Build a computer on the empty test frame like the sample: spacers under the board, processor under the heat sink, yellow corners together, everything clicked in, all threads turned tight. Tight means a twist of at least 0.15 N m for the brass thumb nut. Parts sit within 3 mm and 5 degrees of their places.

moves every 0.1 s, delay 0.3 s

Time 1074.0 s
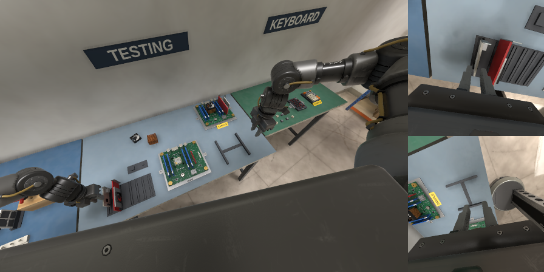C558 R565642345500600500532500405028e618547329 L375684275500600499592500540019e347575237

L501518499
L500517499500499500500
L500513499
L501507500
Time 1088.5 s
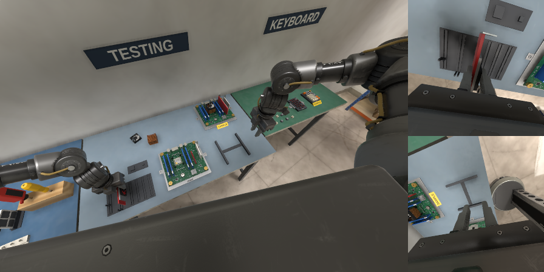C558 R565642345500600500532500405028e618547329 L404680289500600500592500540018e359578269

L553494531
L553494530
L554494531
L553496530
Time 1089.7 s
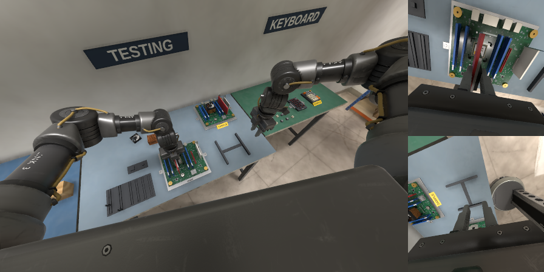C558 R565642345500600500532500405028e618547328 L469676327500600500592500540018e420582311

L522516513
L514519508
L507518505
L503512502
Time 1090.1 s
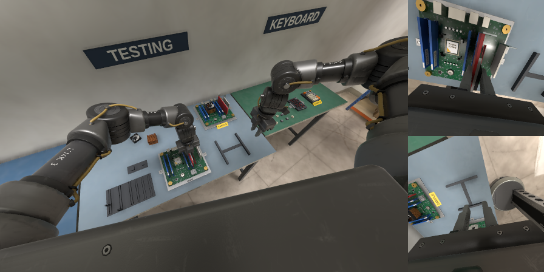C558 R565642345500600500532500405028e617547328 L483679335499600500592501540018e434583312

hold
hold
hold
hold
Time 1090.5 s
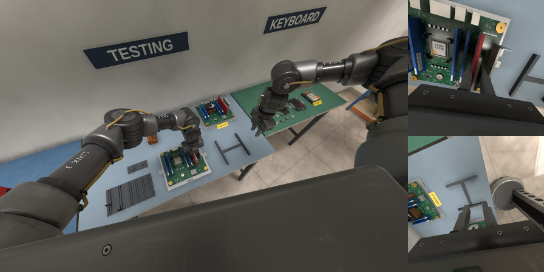C558 R565642345500600500532500405028e618547328 L488686338500600500592500540018e442588311

L500500500
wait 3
L499502499500501500500
L499504500
L499505500
L500505500
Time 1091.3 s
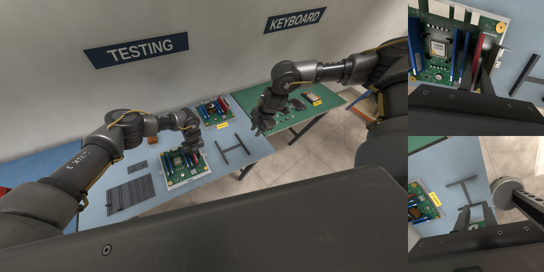C558 R565642345500600500532500405028e618547328 L488686338500600500592500540018e442588311

L500506499
L500506500
L499506500
L499508500
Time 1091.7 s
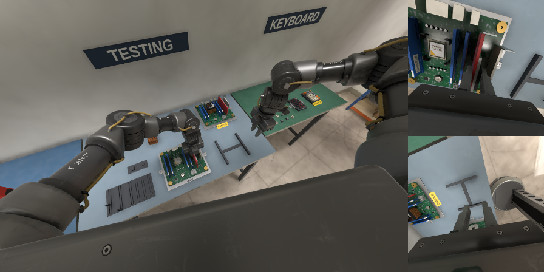C558 R565642345500600500532500405028e618547328 L487688338500600500592500539018e442589310

L499511500
L499513500
hold
L499513500
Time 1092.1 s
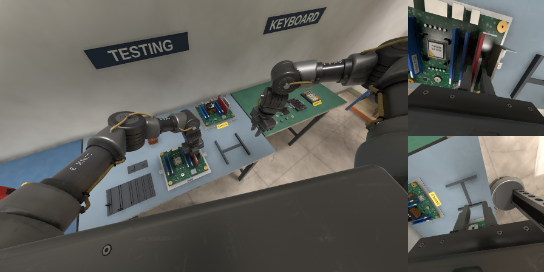C558 R565642345500600500532500405028e618547329 L487689339500600500592500539018e443589311

L499512500500500500500
hold
hold
L499506500
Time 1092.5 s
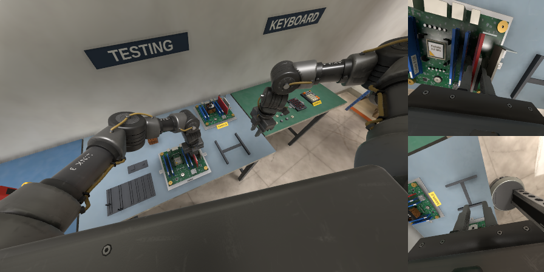C558 R565642345500600500532500405028e618548330 L488689339500600500592500539018e443590311

L499501500500499501510
L499500500500499501508
hold
hold
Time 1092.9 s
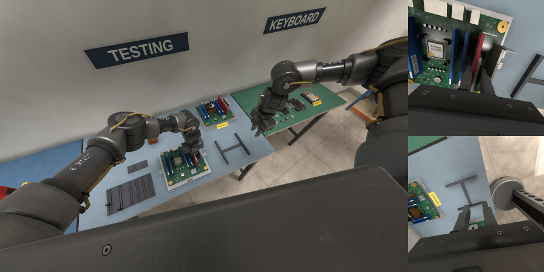C558 R565642345500600500532500405028e618547329 L487689339500600500592500539018e443590311

hold
hold
L500500500
hold
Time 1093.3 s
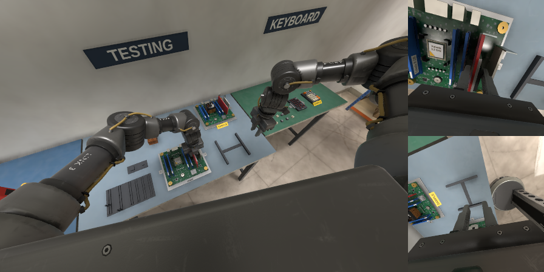C558 R565642345500600500532500405028e618547329 L487689338500600500592500540026e443589310

hold
L500494499500501499500
L500487500
L499477501
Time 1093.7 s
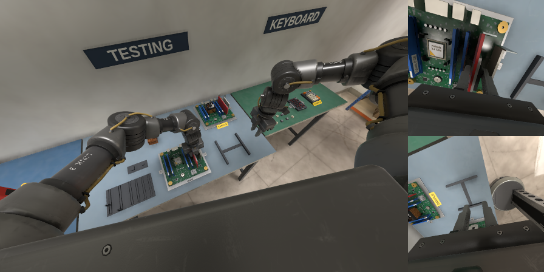C558 R565642345500600500532500405028e618547328 L487689338499600500592500540026e443589310

L500470500
L500473500
L500481500
L500491499
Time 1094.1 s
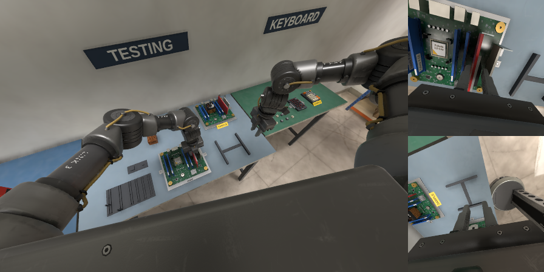C558 R565642345500600500532500405028e618547329 L487684338500600500592500539026e440587311

hold
hold
hold
L500500500 B504500500
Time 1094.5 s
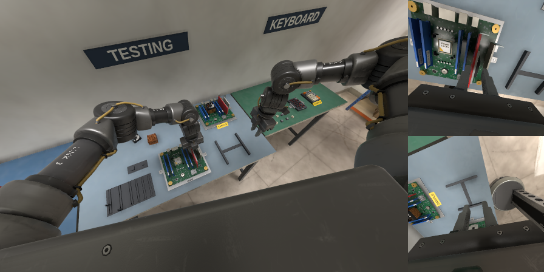C558 R565642345500600500532500405028e618547329 L487676338500600500592500539026e438582313

B514500500
B529500499
B543500500
B554500501
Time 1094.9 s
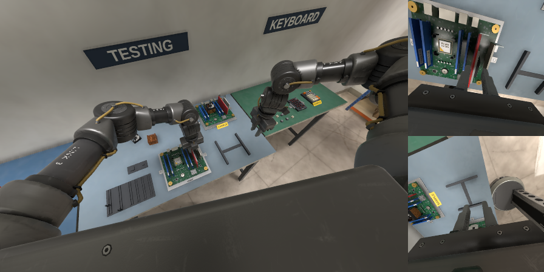C558 R565641345500600500532500405028e618547329 L487675338500600500592500539026e438582313

B558500501
B557500500
B550500499
L501498496500500500500 B539500499
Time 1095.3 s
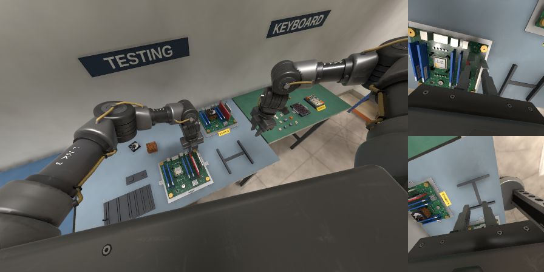C558 R565642345499600500532500405028e618547326 L487676338500600500592500539026e438582310

B524500499
hold
hold
hold
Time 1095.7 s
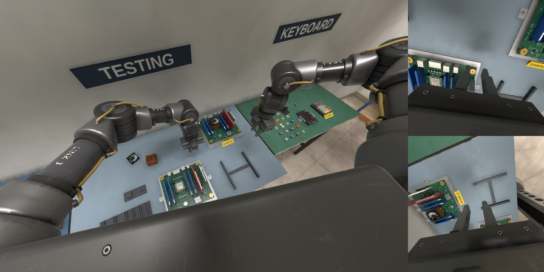C558 R565642344500600499532499405028e618547326 L487676337500600499592500539026e438582310

hold
hold
hold
hold
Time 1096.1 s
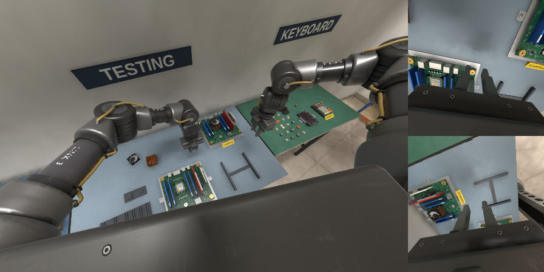C558 R565641345500600500532500405028e618547330 L487676338500600500592500539026e438582314

hold
hold
L496500498500497500540
L491503499501494500540
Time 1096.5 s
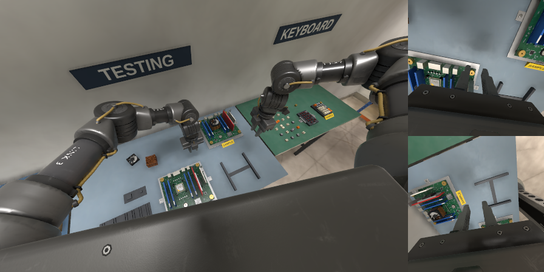C558 R565642345500600500532500405028e618547328 L487676338500600499592500539026e438582313

L482506499500489500540
L474507499500484500540
L464507497500477500527
L456508495500472500500
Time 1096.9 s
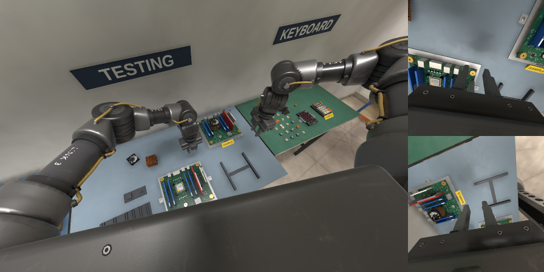C558 R565642345500600500532500405028e618547329 L485677337500600500589500545040e436582313

L448509494500467500500
L444509495500464500500
L441508495500462500500
L442508494500462500500
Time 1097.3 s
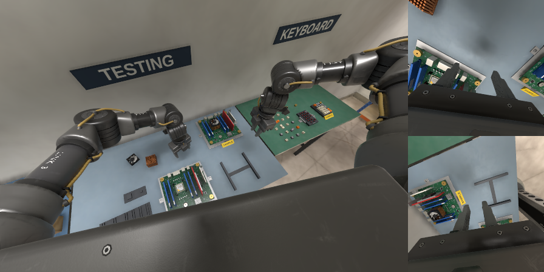C558 R565642345500600500532500405028e618547329 L469680336500600500569500572074e423586310

L443508494500462501500
L445509494500464500500
L451508495500468500500
L459508496500473500500e475502483
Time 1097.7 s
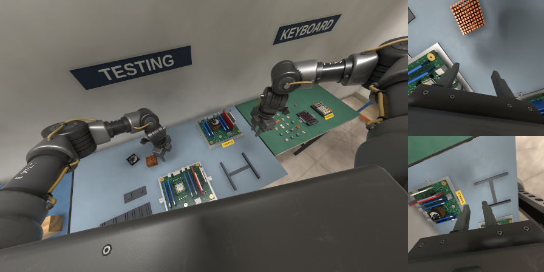C558 R565642345500600500532500405028e618547328 L446683334500600500522500598074e403590302

L469509497500480500500e484501489
L477511498500485500500
L486511499500491500500
L494510499500495500500
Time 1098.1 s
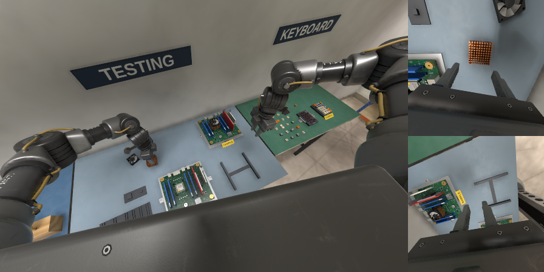C558 R565642345500600500532500405028e618547329 L427687332500600500478500598074e389592294

L498507500
hold
L500501500
hold
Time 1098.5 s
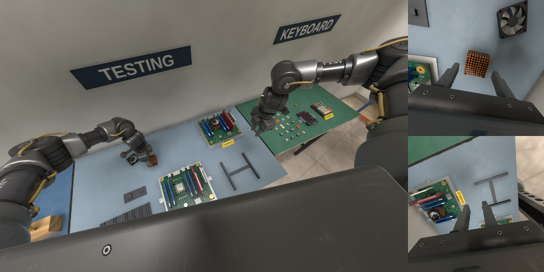C558 R565642345500600500532500405028e618547328 L421691331500600500466500594074e386594290

hold
hold
L500507501
L500514501
L500519500
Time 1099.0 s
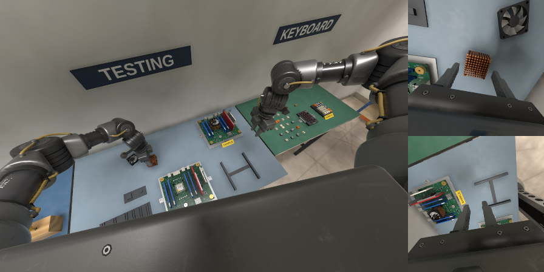C558 R565642345500600500532500405028e618547328 L421692331500600500467500594074e386595290

L500519500
L500517500
L500513500500500501500
L500508500
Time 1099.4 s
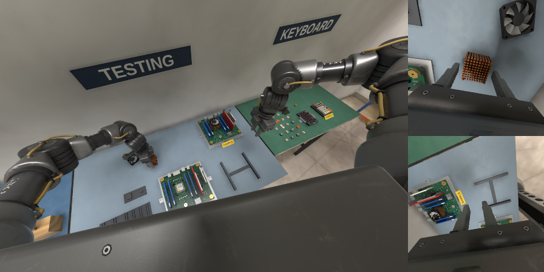C558 R565642345500600500532500405028e618547328 L421697332500600500467500594074e388597290

hold
hold
L500499500500500500460
L499499500500500500460
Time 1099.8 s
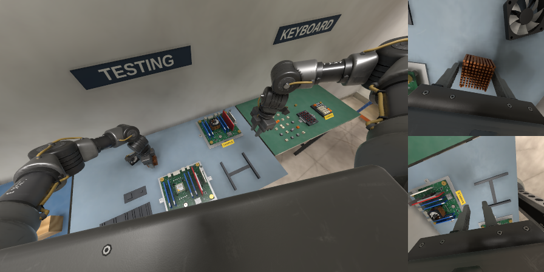C558 R565642345500600500532500405028e618547328 L421702332499600500467500594074e391600290

L500500500500500500460
L500500499500500500460
L500500499500500500460
L500500500500500500490
L500500500500500500490
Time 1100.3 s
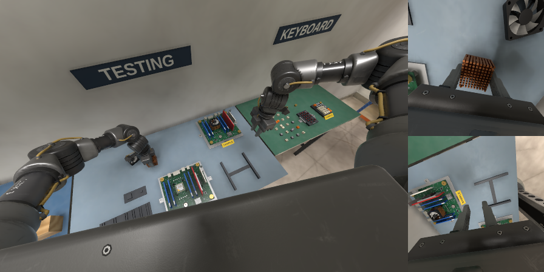C558 R565642345500600500532500405028e618547329 L421702332499600500467500594057e391600290

L500500500500500500490
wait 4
L501495499500500499500
L503490497
L508482493
L514477488501499500500
L521474483
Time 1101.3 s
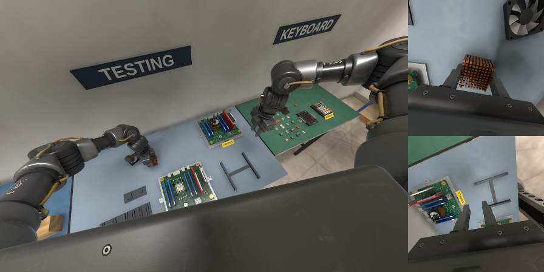C558 R565642345500600500532500405028e618547328 L422701331500600500467500594057e390599290

L526474478500499500500
L534475473499499500500e501492506
L540477469499498500500e507485515
L543481465500498500500e515481522
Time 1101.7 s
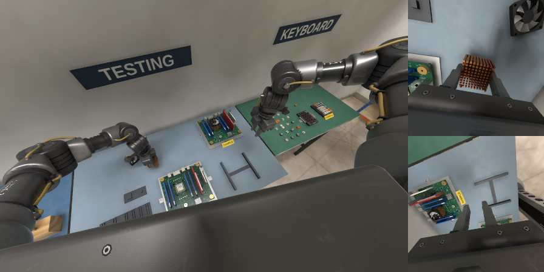C558 R565642345500600500532500405028e618547328 L427693327500600501466499594057e387598289

L545486462500498500500e523482525
L546493461499498500500e531490524
L544498463499498500500e536498521
L539502467e537502517
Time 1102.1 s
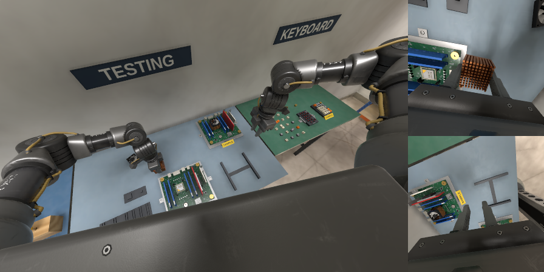C558 R565642345500600500532500405028e618547328 L444684313500600501463499593057e392591296

L534505471499499500500e534507511
L527509477e528513504
L521512482500499499500e521514500
L514513488e514513498
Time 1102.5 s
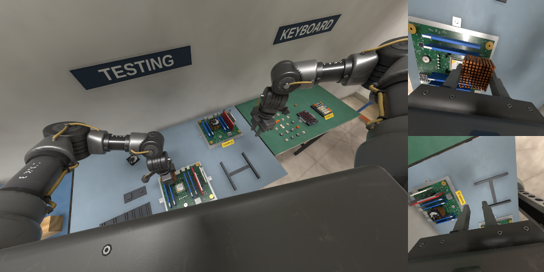C558 R565642345500600500532500405028e618547328 L459683300500600501461499592057e403591302

L508511492500499500500e509511497
L504507497e504507497
Le502502499
L500500500
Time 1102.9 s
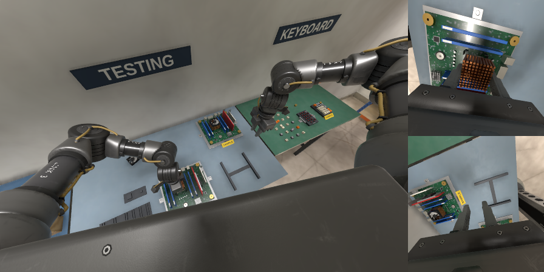C558 R565642345500600500532500405028e618547328 L469688292500600500460500592057e413596303

hold
hold
hold
hold
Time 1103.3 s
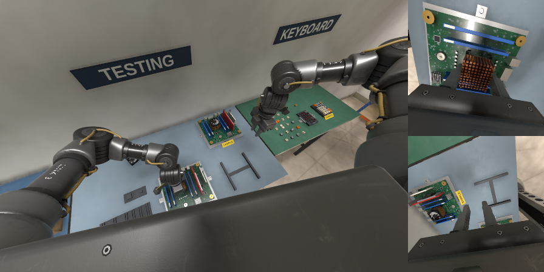C558 R565642345500600500532500405028e618547328 L470690291500600500460500591057e414598302

L499501500
L498503501
L498505501
L499505500
L499504499
L500504499
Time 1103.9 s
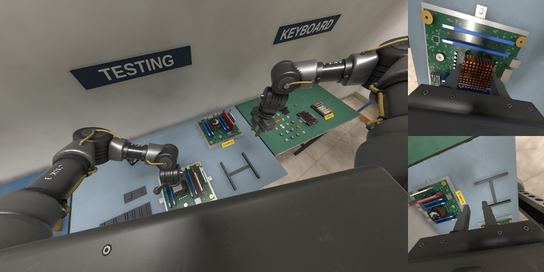C558 R565642345500600500532500405028e618547328 L469691292500600500459500591057e414599302

L500504500
L500505500
L500505500
L500506500
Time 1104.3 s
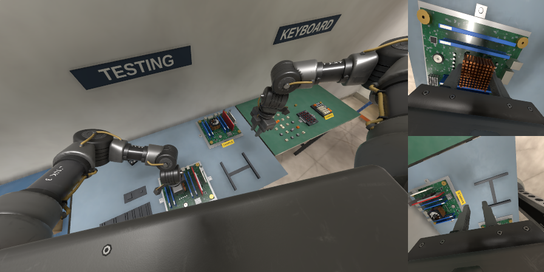C558 R565642345500600500532500405028e618547328 L469694292500600500460500591057e414600301

L500508500
L500510500
L500512500
L500514500
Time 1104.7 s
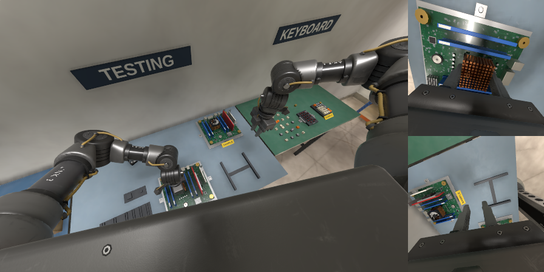C558 R565642345500600500532500405028e618547329 L469694292500600500460500592057e414601301

hold
hold
hold
L499507500
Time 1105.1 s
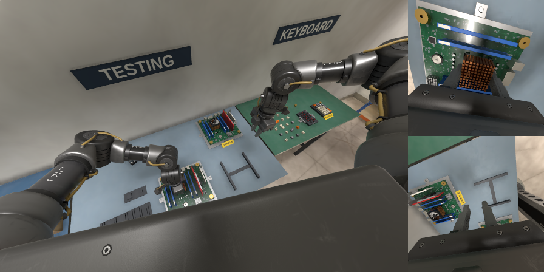C558 R565642345500600500532500405028e618548329 L469694292500600500460500592057e414601302

L499502500500499499510
L499501500500499499508
hold
L500500499
hold
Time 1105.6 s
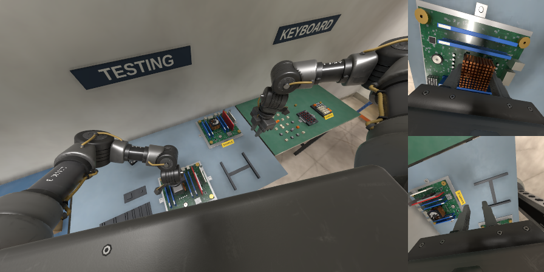C558 R565642345500600500532500405028e618547329 L469694292500600500460500591057e414601301

hold
hold
L500493501
L500486501
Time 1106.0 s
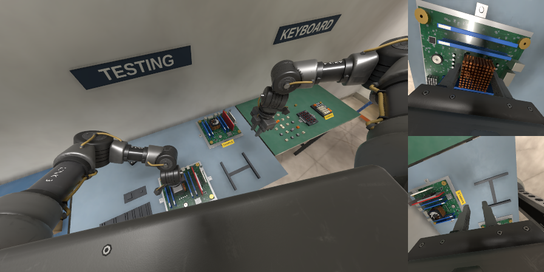C558 R565641345500600500532500405028e618547329 L469694291500600500459500591065e413601301

L498478502
L495474502e500474514
L489477506500499501500e495469515
L482485510500497501500e486477507
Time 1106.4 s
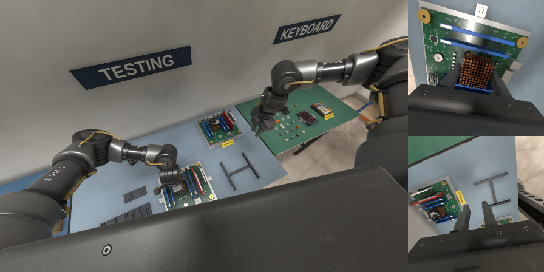C558 R565642345500600500532500405028e618547328 L469691292501600500459500591065e413599301

L473492515500495500500e473484498
L464496519500495500508
L456500523500494500500
L451503527500493500500
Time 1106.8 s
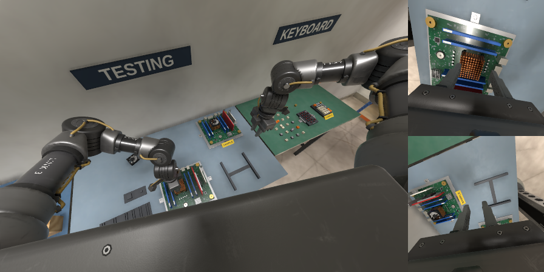C558 R565642345499600500532500405028e617547328 L463682295500600500456500590065e407588305

L448506529500492500500
L447509529500492500500
L447511529500492500500e470493482
L447511529500492500500e476492485
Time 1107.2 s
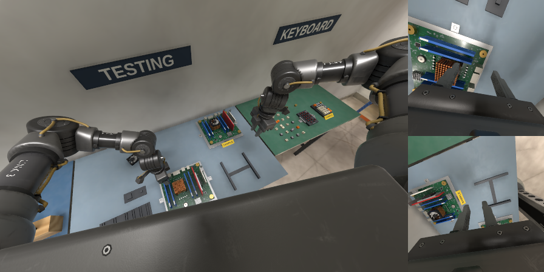C558 R565642345500600500532500405028e618547329 L446682305500600500448500586073e390583299

L446511530500491500500e481494487
L446511530501491500500e485496489
L448512529501492500500
L450512528500493500500
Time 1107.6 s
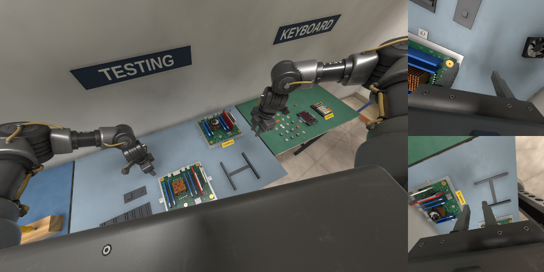C558 R565642345500600500532500405028e618547328 L423687317500600500439500579073e380581292

L456512524500493500500
L462511521500494501500
L471512516501496501500
L479513512501497500500
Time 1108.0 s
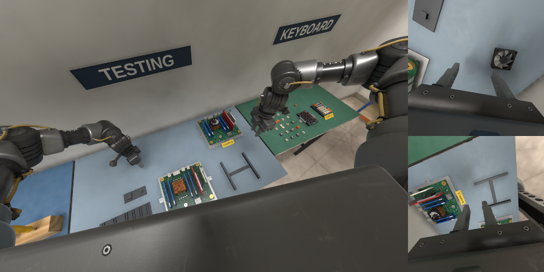C558 R565642345500600500532500405028e618547329 L405691328501600500431501572073e378581290

L487513507
L494511504500499500500
L498508501500499501500
L499504500
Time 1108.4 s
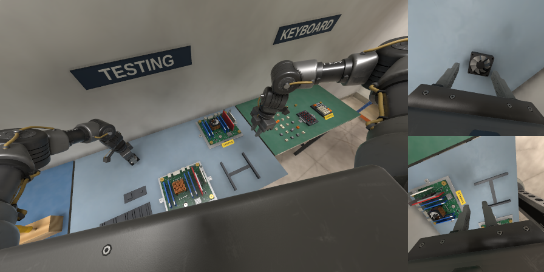C558 R565642345500600500532500405028e618547328 L391696335500600500426500567073e380585291

hold
hold
hold
L500506499
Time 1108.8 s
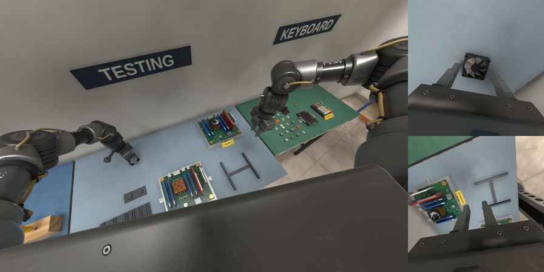C558 R565642345500600500532500405028e618547328 L390700336500600500425500566073e383588292

L501511499
L501513499
L500510500
L500506500
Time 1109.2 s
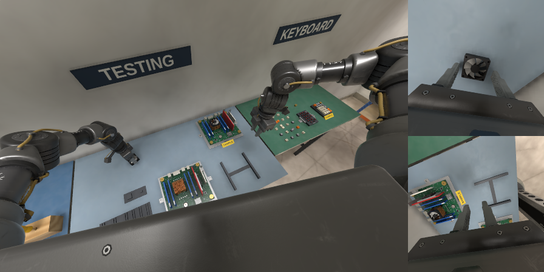C558 R565642345500600500532500405028e618547329 L390701336500600500425500566073e383588292

hold
hold
L500500499500500500460
L500500500500500500460
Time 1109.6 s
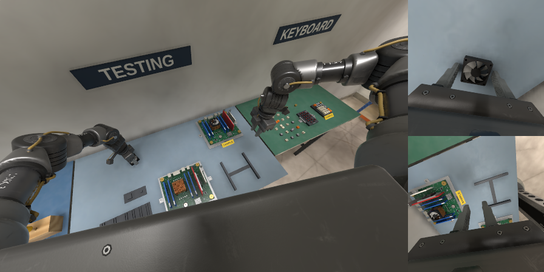C558 R565642345500600500532500405028e618547328 L390705336500600500425500566073e386592292

L500500500500500500460
L500500500500500500460
L500500500500500500490
L500500500500500500490
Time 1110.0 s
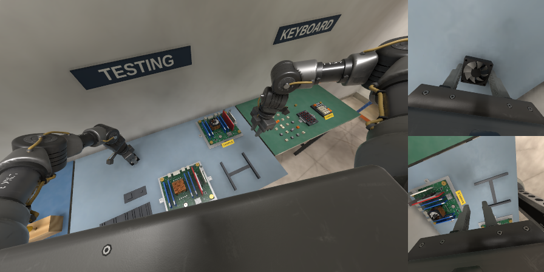C558 R565642345500600500532500405028e618547328 L390705336500600500425500566057e386592292

L500500500500500500490
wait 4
L501496498
L503492497
L509486494500501499500
L516483491500502499500
L524482487500504500500e488484498
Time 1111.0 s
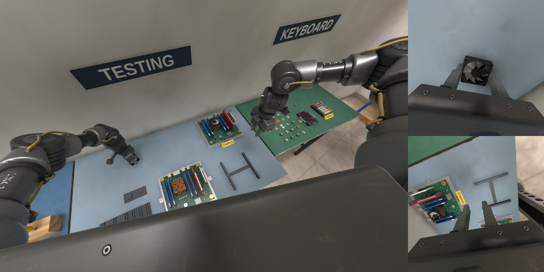C558 R565642345500600500532500405028e618547328 L391703335500600500425500566056e384590291

L532484482500505500500e491486500
L540484478500506500500
L545484474499507500500
L550483473499508500500
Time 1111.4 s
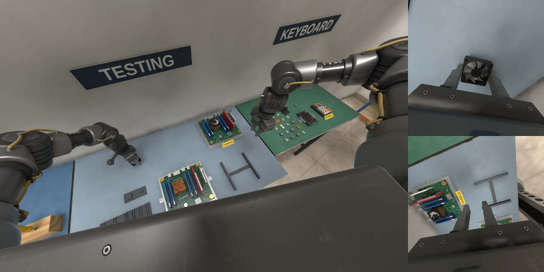C558 R565642345500600500532500405028e618547329 L398698331500600500428500569056e380586290

L552484471499508499500
L553485471500508499500
L553485471500508500500e518501514
L553485470500508500500e525500519
